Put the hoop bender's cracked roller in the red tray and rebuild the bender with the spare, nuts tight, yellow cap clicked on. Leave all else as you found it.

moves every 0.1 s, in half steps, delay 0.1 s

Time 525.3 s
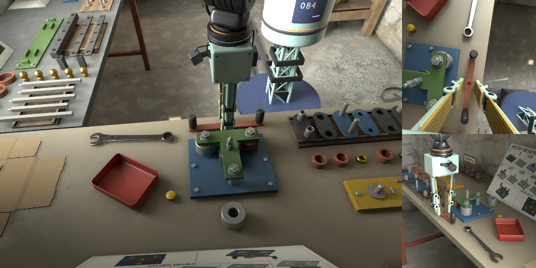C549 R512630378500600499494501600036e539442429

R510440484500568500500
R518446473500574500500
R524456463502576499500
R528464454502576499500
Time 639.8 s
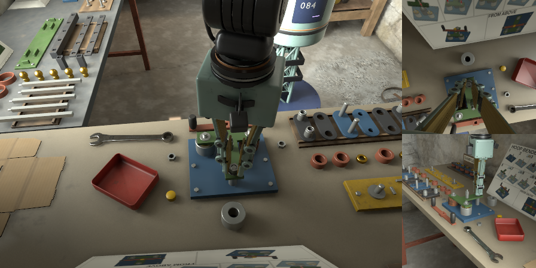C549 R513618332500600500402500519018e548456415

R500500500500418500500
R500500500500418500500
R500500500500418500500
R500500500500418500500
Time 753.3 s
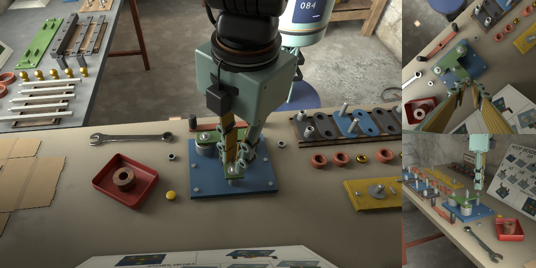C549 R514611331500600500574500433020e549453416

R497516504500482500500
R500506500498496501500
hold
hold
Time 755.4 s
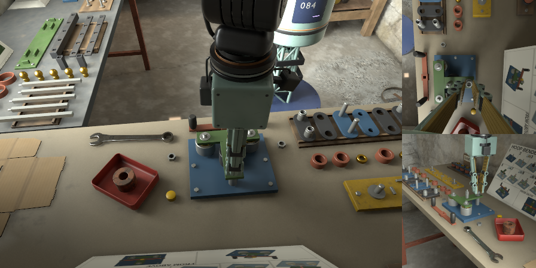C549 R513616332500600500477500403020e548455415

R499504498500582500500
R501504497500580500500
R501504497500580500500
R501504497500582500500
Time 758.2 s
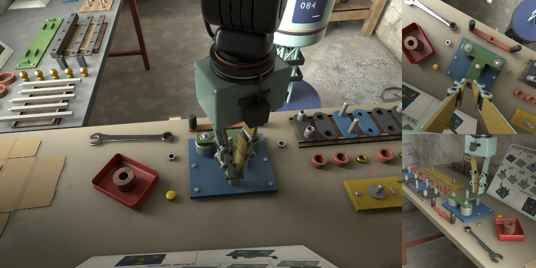C549 R513616331500600500595500532020e548456415

R500502500501576502510
R500502500500550500507
R500502500500520500500
hold
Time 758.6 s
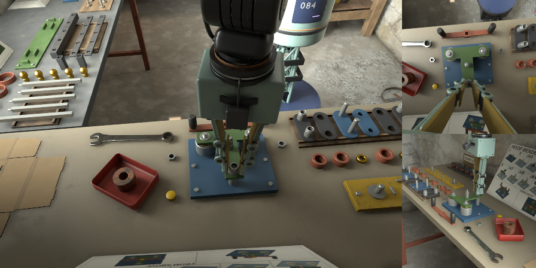C549 R513616331500600501598500482028e548456415

R500500500
hold
hold
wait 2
R500500500500466500500
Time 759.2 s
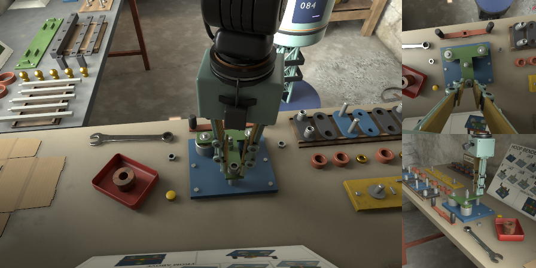C549 R513617331500600500598500480028e548456415

R500500500500434500500
R500500500500420500500
R500500500500418500500
R500500500500418500500
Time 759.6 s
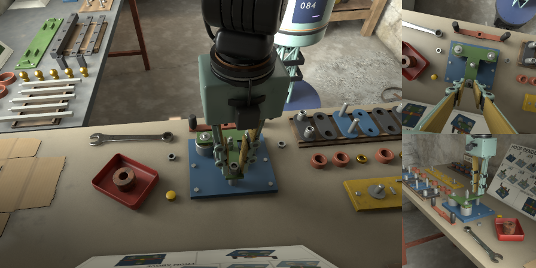C549 R513617331500600500596500527028e548456415

R500500500500420500500
R500500500500420500500
R500500500500420500500
R500500500500420500500
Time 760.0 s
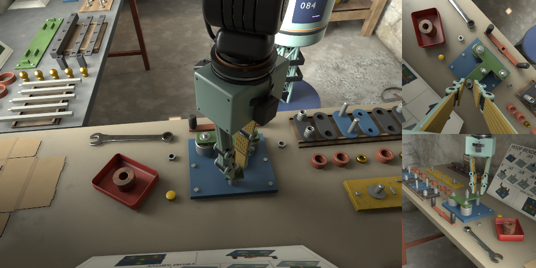C549 R513617331500600500569500572028e548456415

R500500500500420500500
R500500500500420500500
R500498500500418500500
R500498500500420500500
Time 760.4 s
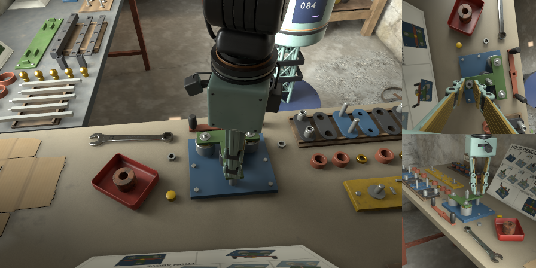C549 R513617331500600500516500599028e548456415

R500500500502420499500
R500500500502420499500
R500500500500418500500
R501500502499420498500
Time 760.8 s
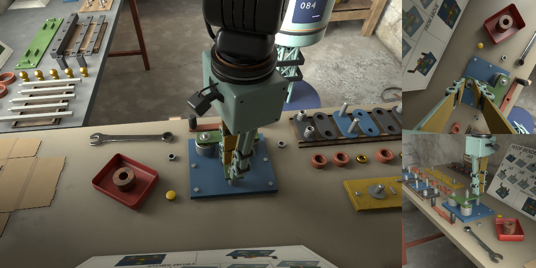C549 R513616331500600501456499590028e548456415

R500500500500420500500
R500502500500420500500
R500500500500418500500
R498500501500418500500
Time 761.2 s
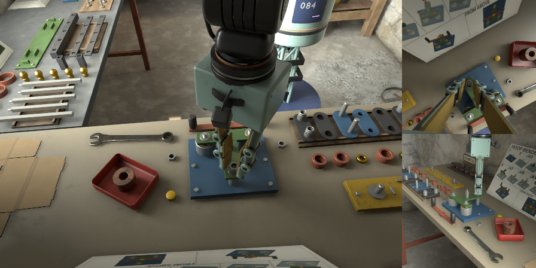C549 R513616331500600500413500549028e548456415

R500500500500420500500
R502498499500420500500
R500500500500420500500
R500500500500420500500
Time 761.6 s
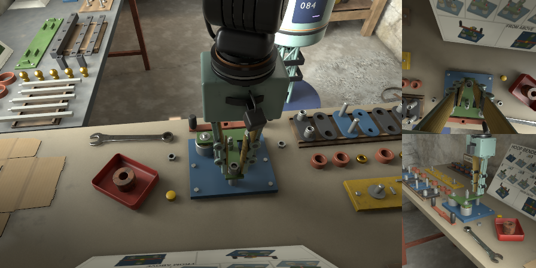C549 R513616331500600500400500490028e548456415

R500500500500420500500
R500500500500418500500
R500500500500420500500
R500500500500420500500
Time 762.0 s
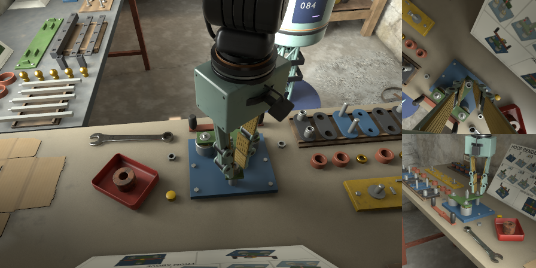C549 R513616332500600500429500429028e548456415

R500500500500420500500
R500500500500420500500
R500500500500420500500
R500500500500418500500
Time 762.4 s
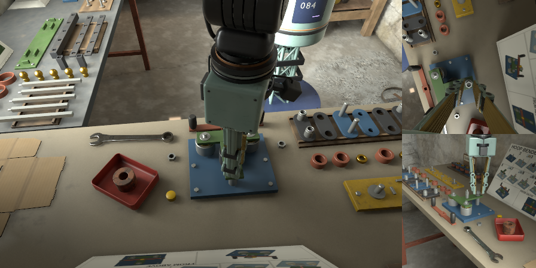C549 R513616331500600500474500403028e548456415

R500500500500420500500
R500500500500420500500
R500500500500420500500
R500500500500420500500
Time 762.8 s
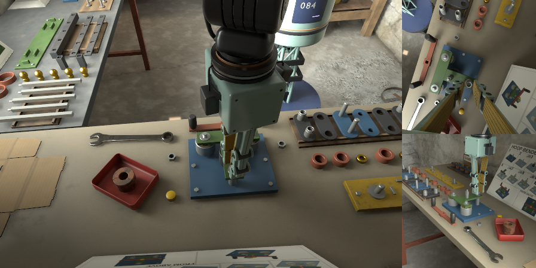C549 R513616331500600500541500409028e548456415

R500498500500428500472
R500498500500456500500
R501500502500484500500
hold
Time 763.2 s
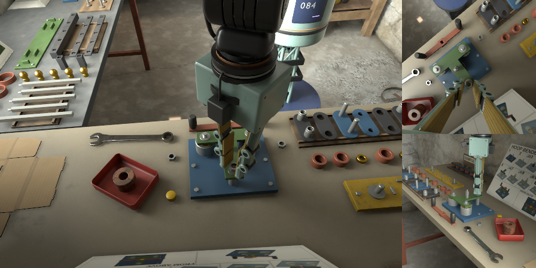C549 R513616332500600500575500434024e548455415

R500500500
hold
hold
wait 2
R500500500502534499500
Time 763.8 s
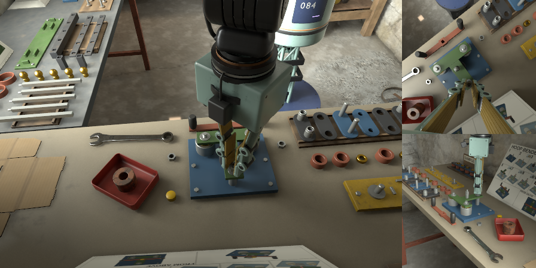C549 R513616332500600500575500434018e548455415

R500500500502568499500
R500500500500582500500
R500500500498580501500
R500500500500580500500
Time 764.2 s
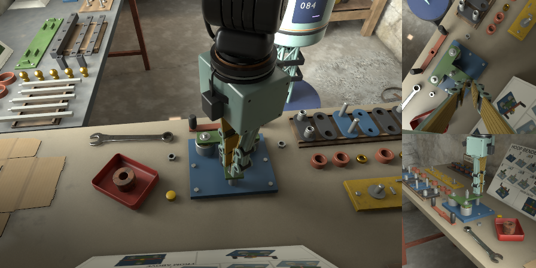C549 R513616332500600500537500407018e548456415

R500500500500580500500
R500500500500580500500
R500500500500580500500
R500500500500580500500
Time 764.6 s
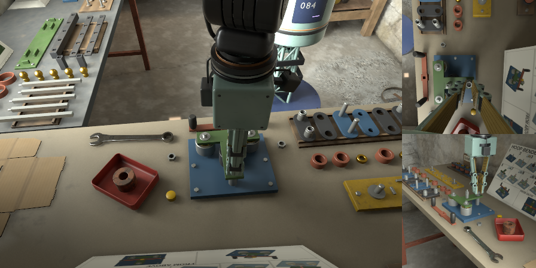C549 R513616332500600500485500401018e548456415

R500500500500582500500
R500500500500582500500
R500500500500580500500
R500500500500580500500
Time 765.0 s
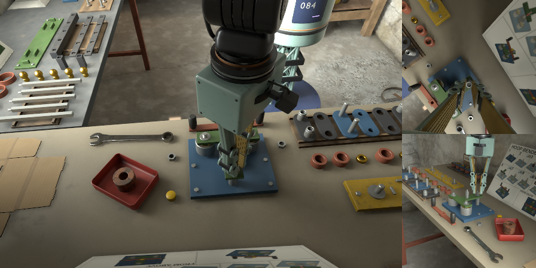C549 R513616332500600500431500428018e548456415

R500500500500580500500
R500500500500580500500
R500500500500580500500
R500500500500580500500
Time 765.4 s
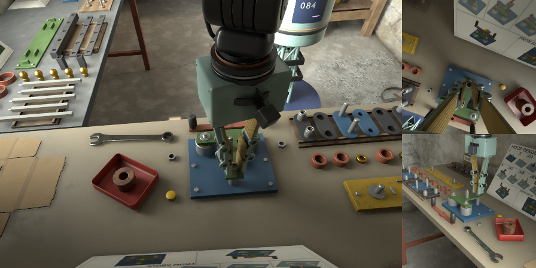C549 R513616332500600500402500480018e548456415

R500500500500582500500
R500500500500582500500
R500500500500580500500
R500500500500580500500
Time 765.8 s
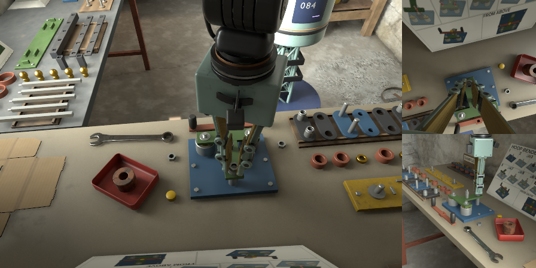C549 R513616332500600500412500547018e548456415

R500500500500580500500
R500500500500580500500
R500500500500582500500
R500500500500582500500
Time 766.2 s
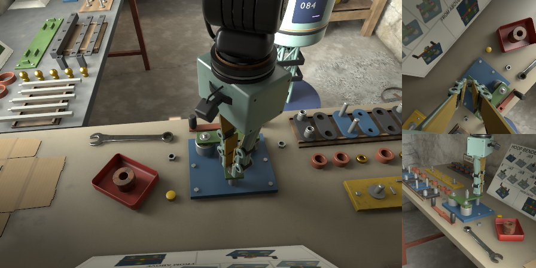C549 R513616332500600500447500585018e548456415

R500500500500580500500
R500500500500580500500
R500500500500580500500
R500500500500580500500
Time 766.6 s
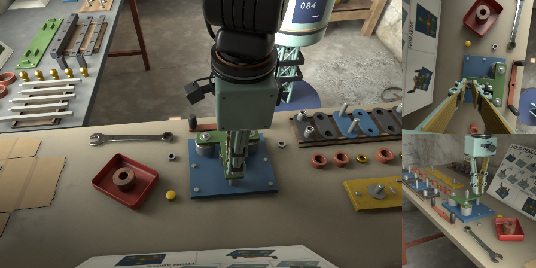C549 R513617332500600500513500599018e548456415

R500500500500580500500
R500500500500580500500
R500500500500582500500
R500500500500582500500
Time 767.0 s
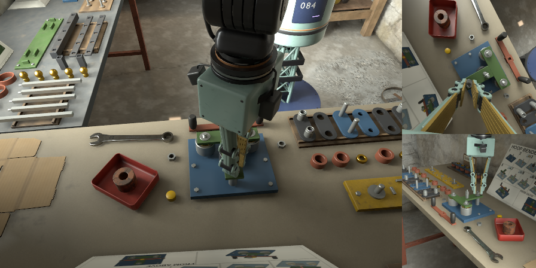C549 R513617332500600500567500574018e548456415

R500500500500580500500
R500500500500580500500
R500500500500580500500
R500500500500580500500
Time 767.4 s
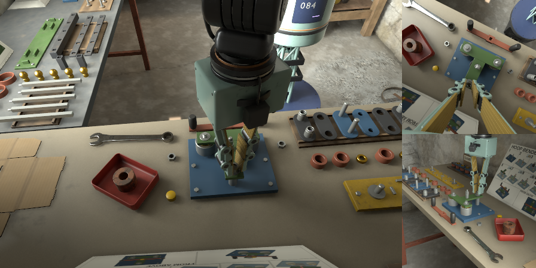C549 R513617332500600500596500529018e548456415

R500500500500572500510
R500500500500544500500
R500500500500516500500
hold
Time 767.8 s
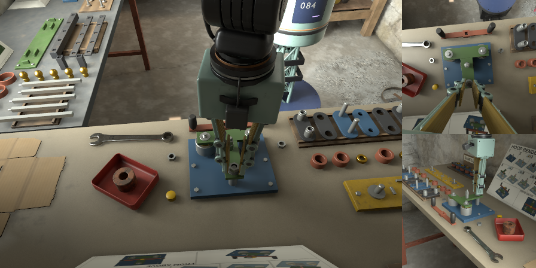C549 R513617332500600500598500481028e548456415

hold
hold
hold
R500500500500466500500
R500500500500432500500
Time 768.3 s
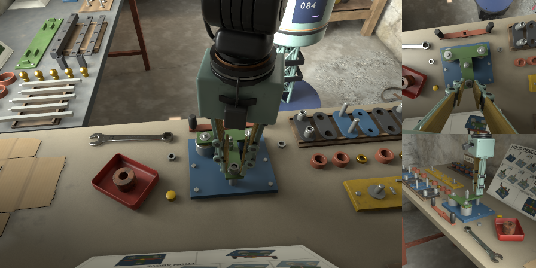C549 R513617332500600500598500480028e548456415

R500500500500418500500
R500500500500418500500
R500500500500416500500
R500500500500418500500
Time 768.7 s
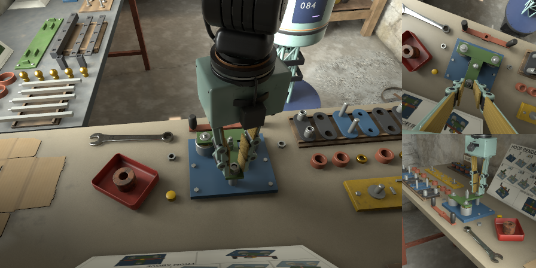C549 R513617332500600500591500542028e548456415

R500500500500418500500
R500500500500418500500
R500500500500418500500
R500500500500418500500
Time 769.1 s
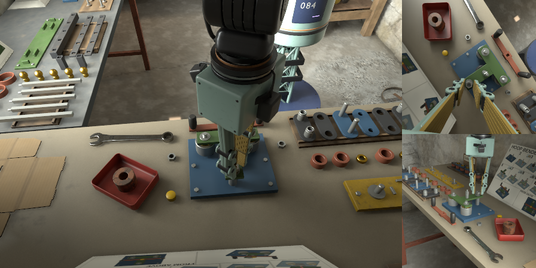C549 R513617332500600500556500583028e548456415

R500500500500418500500
R500500500500418500500
R500500500500418500500
R500500500500418500500
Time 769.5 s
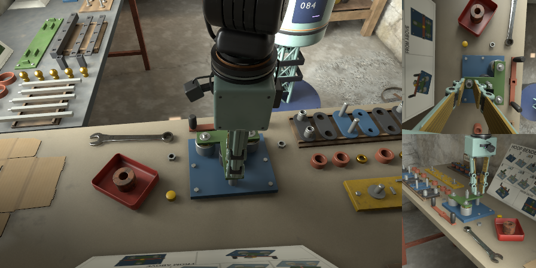C549 R513617332500600500498500600028e548456415

R500500500500420500500
R500500500500418500500
R500500500502418499500
R500500500502418499500
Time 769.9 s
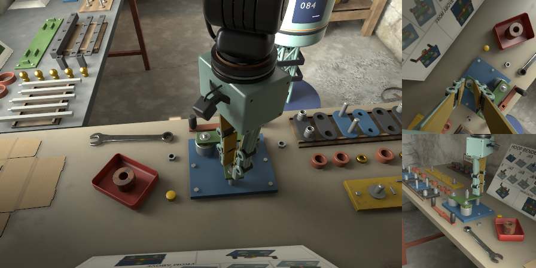C549 R513617332500600500440500580028e548456415

R500500500500418500500
R500500500500420500500
R500500500500420500500
R500500500500418500500
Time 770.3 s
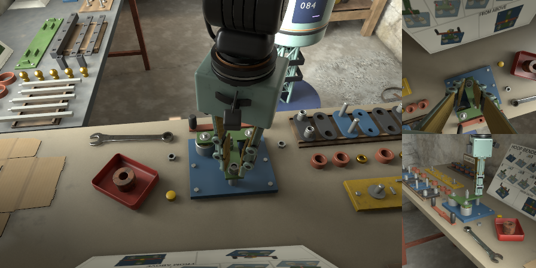C549 R513617332500600500403500524028e548456415

R500500500500418500500
R500500500500418500500
R500500500500418500500
R500500500500418500500
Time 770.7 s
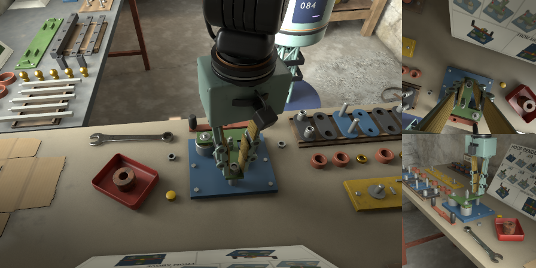C549 R513617332500600500405500470028e548456415

R500500500500418500500
R500500500500418500500
R500498500500418500500
R500500500500418500500
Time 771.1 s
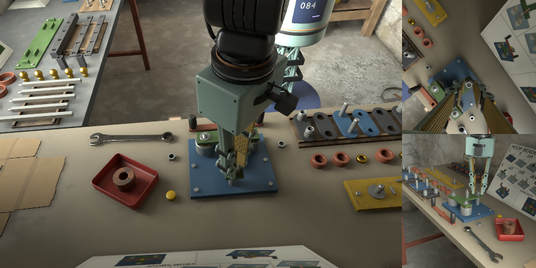C549 R513617332500600500440500420028e548456415

R500502500500420500500
R500500500500420500500
R500498500500418500500
R500500500502426499472
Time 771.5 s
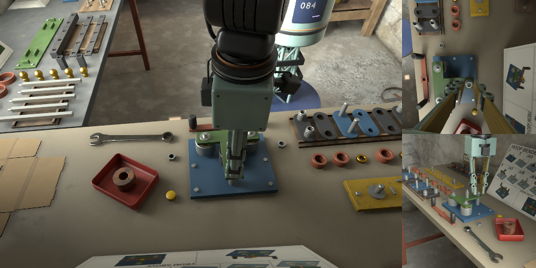C549 R513617332500600500496500400028e548456415

R500500500502456499500
R500500500500484500500
R500500500
hold
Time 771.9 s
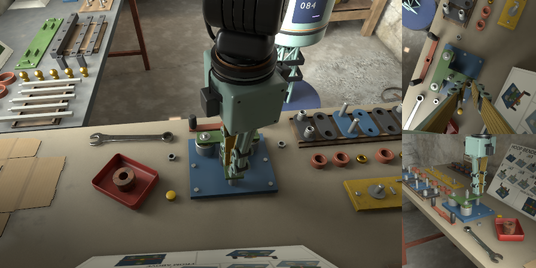C549 R513617332500600501532501405019e548456415

hold
hold
hold
R500500500500534500500
R500500500500568500500
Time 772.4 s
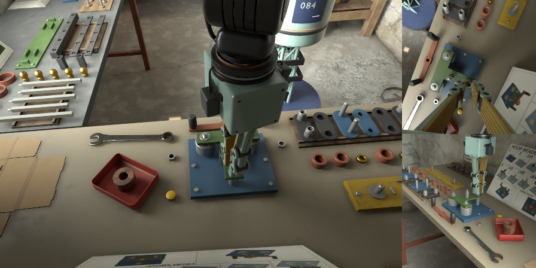C549 R513617332500600500529500404018e548456415

R500500500500582500500
R500500500500582500500
R500500500500582500500
R500500500500582500500
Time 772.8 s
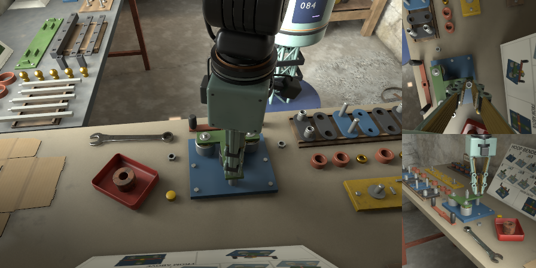C549 R513617332500600501469500405018e548456415

R500500500500582500500
R500500500500582500500
R500500500500582500500
R500500500500582500500
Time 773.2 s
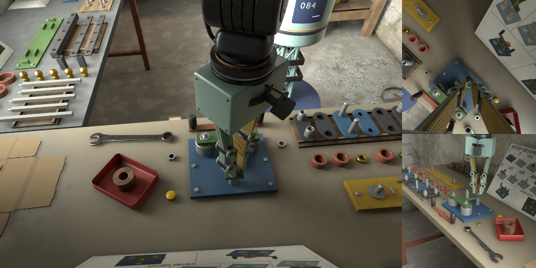C549 R513617332500600501420500440018e548456415

R500500500500582500500
R500500500500582500500
R500500500500582500500
R500500500500582500500
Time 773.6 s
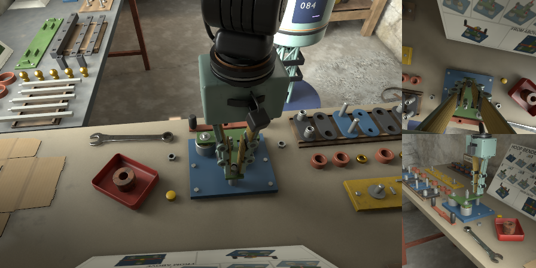C549 R513617332500600500400500506018e548456415

R500500500500582500500
R500500500501582502500
R500500500501580502500
R500500500500582500500
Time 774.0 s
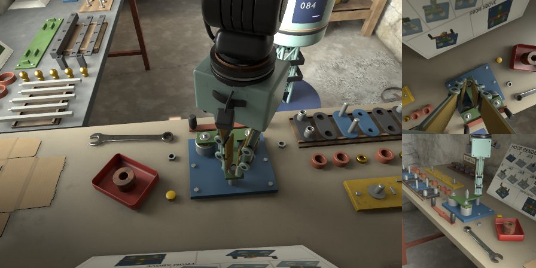C549 R513617332500600500417500556018e548456415

R500500500500582500500
R500500500500582500500
R500500500500582500500
R500500500500582500500
